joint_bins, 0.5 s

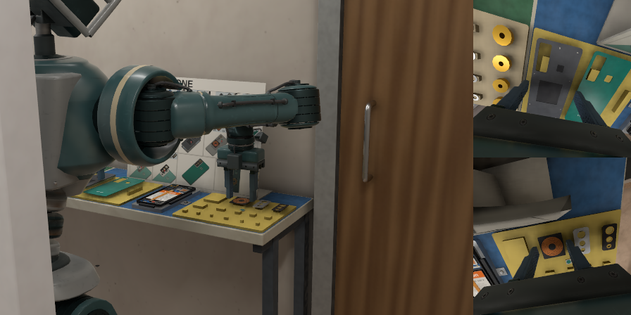R joints 89 36 -101 92 -92 78 -126, 491 -163 30, 0 0 -100, 5 -100 0, 54. L joints 89 62 -100 107 -94 80 -132, 436 296 40, 0 0 -100, 4 -100 0, 88. Torso joints 395. Base. Camera -867 -924 527, 84 48 -25, 49 -87 -1

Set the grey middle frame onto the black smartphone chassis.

128 128 128 128 128 128 128 126 126 129 127 127 127 126 125 205 128 128 128 128
